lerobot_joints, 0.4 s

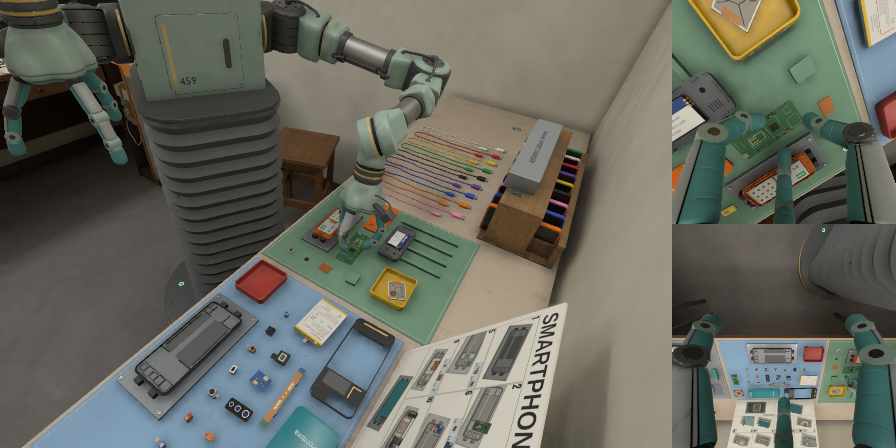R joints 106 49 -74 118 -120 140 110, 390 -229 314, 0 0 -100, 0 100 0, 142, tips 0 -82 147, 71 41 147, -71 41 147. L joints 76 47 -88 107 -127 86 -24, 494 191 41, 11 -18 -98, 49 -85 21, 48, tips 0 32 147, 27 -16 147, -28 -16 147. Torso joints 346. Base. Camera 981 -130 584, -66 38 -65, 45 89 6
{"right_j1.pos": 106.4, "right_j2.pos": 48.5, "right_j3.pos": -73.9, "right_j4.pos": 117.7, "right_j5.pos": -120.4, "right_j6.pos": 140.4, "right_j7.pos": 110.5, "right_grip.pos": 100, "right_thumb_x.pos": 0.0, "right_thumb_y.pos": -81.8, "right_thumb_z.pos": 146.7, "right_index_x.pos": 70.7, "right_index_y.pos": 40.8, "right_index_z.pos": 146.7, "right_middle_x.pos": -70.7, "right_middle_y.pos": 40.8, "right_middle_z.pos": 146.7, "left_j1.pos": 76.4, "left_j2.pos": 46.7, "left_j3.pos": -88.1, "left_j4.pos": 107.4, "left_j5.pos": -126.9, "left_j6.pos": 86.5, "left_j7.pos": -24.3, "left_grip.pos": 33, "left_thumb_x.pos": 0.0, "left_thumb_y.pos": 32.0, "left_thumb_z.pos": 146.9, "left_index_x.pos": 27.3, "left_index_y.pos": -16.1, "left_index_z.pos": 146.8, "left_middle_x.pos": -27.6, "left_middle_y.pos": -15.6, "left_middle_z.pos": 146.7, "t1.pos": 345.8, "forward.pos": 0.0, "left.pos": 0.0, "turn_left.pos": 0.0}

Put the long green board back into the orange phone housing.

{"right_j1.pos": 106.4, "right_j2.pos": 48.5, "right_j3.pos": -73.9, "right_j4.pos": 117.7, "right_j5.pos": -120.4, "right_j6.pos": 140.4, "right_j7.pos": 110.5, "right_grip.pos": 100, "right_thumb_x.pos": 0.0, "right_thumb_y.pos": -81.8, "right_thumb_z.pos": 146.7, "right_index_x.pos": 70.7, "right_index_y.pos": 40.8, "right_index_z.pos": 146.8, "right_middle_x.pos": -70.7, "right_middle_y.pos": 40.8, "right_middle_z.pos": 146.8, "left_j1.pos": 73.8, "left_j2.pos": 46.8, "left_j3.pos": -88.3, "left_j4.pos": 107.5, "left_j5.pos": -129.2, "left_j6.pos": 84.8, "left_j7.pos": -20.7, "left_grip.pos": 34, "left_thumb_x.pos": 0.0, "left_thumb_y.pos": 32.5, "left_thumb_z.pos": 147.1, "left_index_x.pos": 27.6, "left_index_y.pos": -16.5, "left_index_z.pos": 146.9, "left_middle_x.pos": -28.0, "left_middle_y.pos": -15.7, "left_middle_z.pos": 146.8, "t1.pos": 345.8, "forward.pos": 0.1, "left.pos": -0.1, "turn_left.pos": 0.0}
